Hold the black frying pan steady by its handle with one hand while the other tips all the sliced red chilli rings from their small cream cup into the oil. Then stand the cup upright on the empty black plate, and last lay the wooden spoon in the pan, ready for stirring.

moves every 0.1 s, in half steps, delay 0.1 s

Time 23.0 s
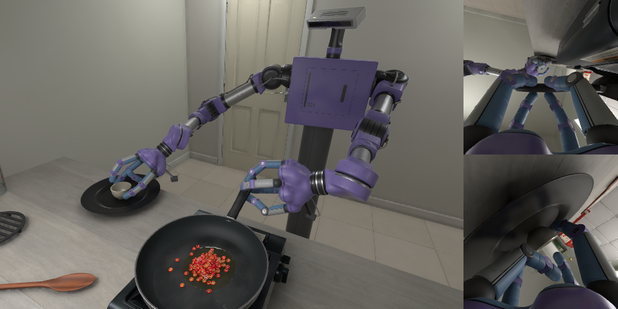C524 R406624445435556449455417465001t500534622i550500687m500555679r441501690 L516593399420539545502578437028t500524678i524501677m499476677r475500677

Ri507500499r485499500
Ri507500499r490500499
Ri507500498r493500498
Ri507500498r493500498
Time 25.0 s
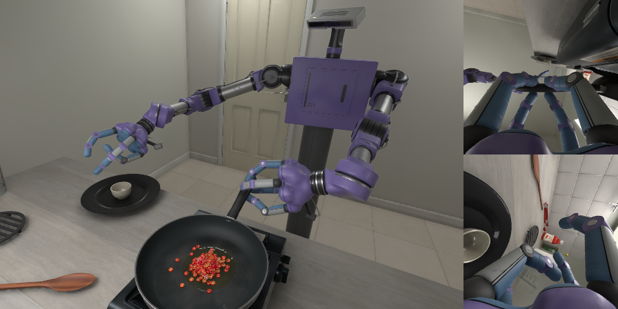C524 R399592424455539420429430506001t500534622i562500679m500555679r390500679 L516593399420539545503578437028t500523678i524501677m499476677r475500677

R491496481483500493500
R497498490492500497500
hold
hold
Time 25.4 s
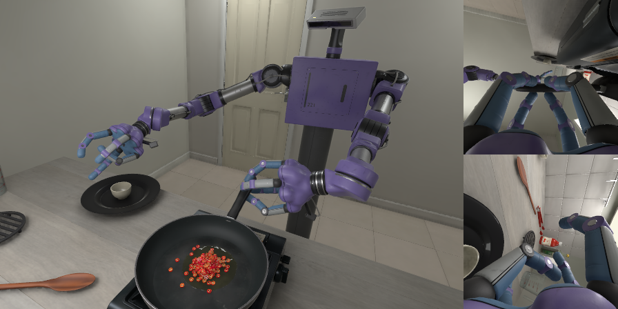C524 R398591422457535417426433511001t500534622i562500679m500555679r390500679 L516593399420539545502578437028t500523678i524501677m499476677r475500677

Rt500500499
hold
hold
hold
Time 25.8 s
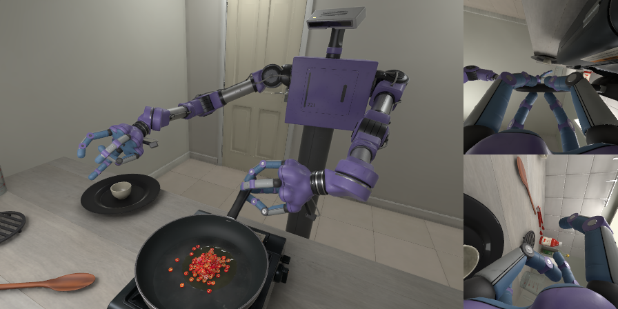C524 R398591422456534417427433511001t500534621i562500679m500555679r390500679 L516593399420539545502578437028t500523678i524501677m499476677r475500677

hold
Rt500500501
hold
hold
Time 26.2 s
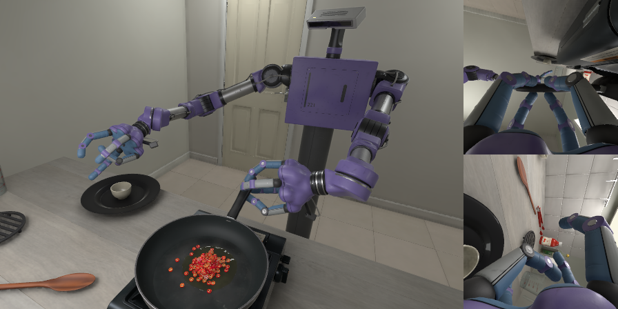C524 R398591422456534417427433511001t500534622i562500679m500555679r390500679 L516593399420539545502578437028t500523678i524501677m499476677r475500677

hold
hold
hold
hold
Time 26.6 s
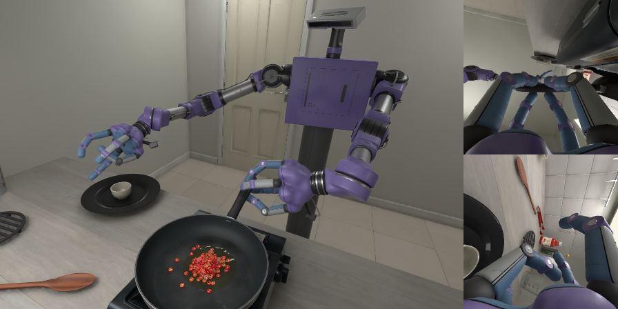C524 R398591422456534417427433511001t500534622i562500679m500555679r390500679 L516593399420539545502578437028t500524678i524501677m499476677r475500677

hold
hold
Rt500500499
hold
